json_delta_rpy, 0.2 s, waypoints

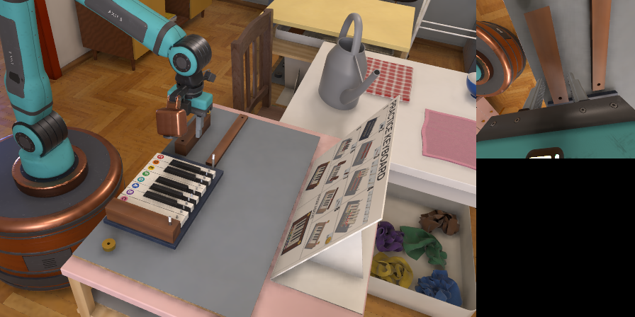R 647 54 56, 0 0 -100, 99 13 0, 44. Camera 1153 -713 731, -32 70 -64, 88 47 8

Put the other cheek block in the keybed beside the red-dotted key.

{"arm": {"position": {"x": 0.0, "y": 0.0, "z": -4.0}, "rotation": {"roll": 0.4, "pitch": -0.2, "yaw": -0.3}}}
